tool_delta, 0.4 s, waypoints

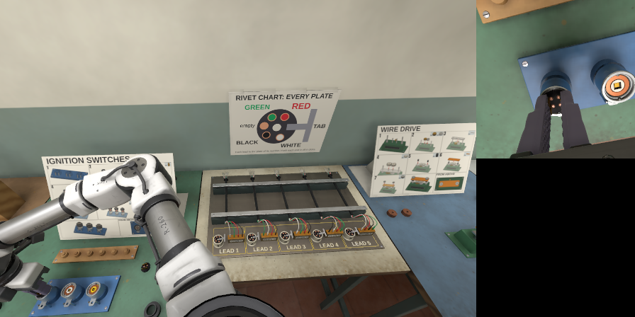R -533 613 158, 0 100 -1, 100 0 5, 13. Base. Camera 677, 0 66 75, 100 0 0

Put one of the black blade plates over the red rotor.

R500500500500500500515 B500500500
